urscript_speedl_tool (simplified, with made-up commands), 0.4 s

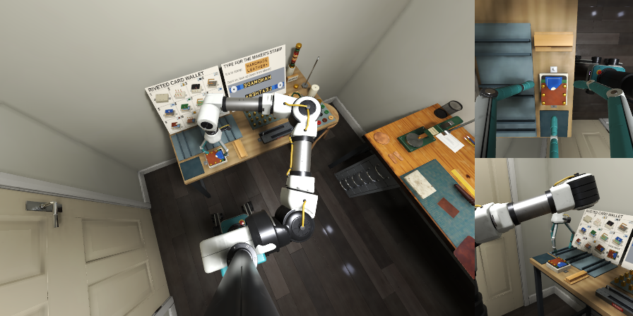R -113 839 376, 0 100 -1, -12 -1 -99, 95, tips 0 -54 200, 46 27 200, -46 27 200. Camera 970, 0 93 36, 100 0 0

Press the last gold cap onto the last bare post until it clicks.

halt
